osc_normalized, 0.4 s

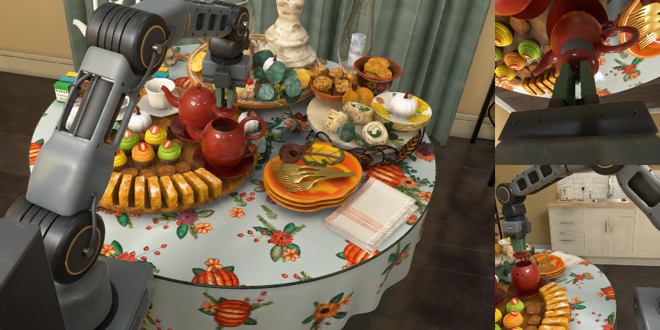R 587 -147 973, 1 -1 -100, 0 -100 1, 12. Camera -461 -360 1634, 78 11 -62, 18 -98 5

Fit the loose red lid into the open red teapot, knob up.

[-0.019, 0.003, -0.195, -0.029, -0.021, 0.000, 1.00]
